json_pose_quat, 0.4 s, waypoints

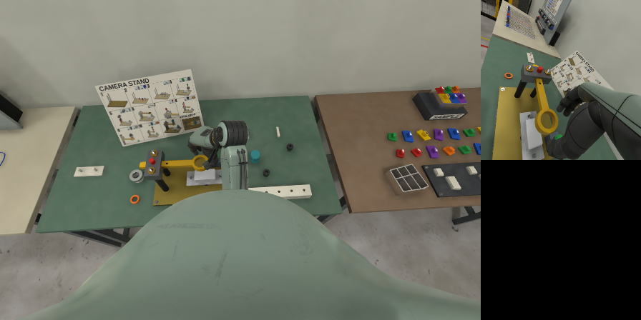R 515 99 235, 0 1 -100, 69 72 1, 62, tips 20 16 149, 31 96 150, 8 98 150, -14 48 80. Base. Camera 96 -4 942, 49 -3 -87, -6 -100 0
{"arm": {"position": [0.515, 0.099, 0.235], "rotation": [0.000, -0.371, -0.929, -0.004], "gripper": 0.062, "thumb": [0.020, 0.016, 0.149], "index": [0.031, 0.096, 0.150], "middle": [0.008, 0.098, 0.150], "ring": [-0.014, 0.048, 0.080]}, "base": [0.000, 0.000, 0.000]}

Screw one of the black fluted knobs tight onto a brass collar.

{"arm": {"position": [0.528, -0.035, 0.170], "rotation": [0.000, -0.361, -0.933, 0.000], "gripper": 0.054, "thumb": [0.019, 0.020, 0.148], "index": [0.031, 0.093, 0.150], "middle": [0.008, 0.093, 0.150], "ring": [-0.014, 0.048, 0.079]}}
